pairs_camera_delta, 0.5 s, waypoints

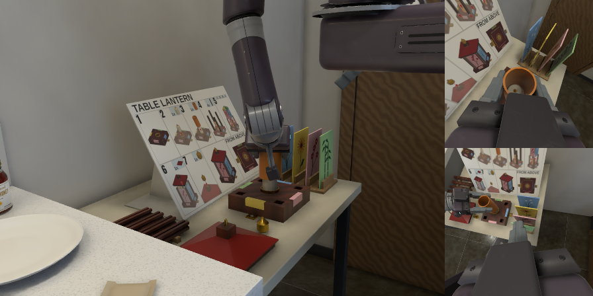R 306 -167 965, -63 69 36, 26 -25 93, 0. L 118 10 917, 18 31 93, 98 2 -20, 58. Base. Camera 387, -3 -97 -26

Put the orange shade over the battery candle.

R: position x=+0 y=+0 z=+0 rotation rx=+0.1 ry=+0.0 rz=+0.0 grip=+1 | L: position x=+2 y=+33 z=+8 rotation rx=-0.1 ry=-0.1 rz=+0.1 grip=-4 | base forward=+1 left=+1 turn_left=+0.0
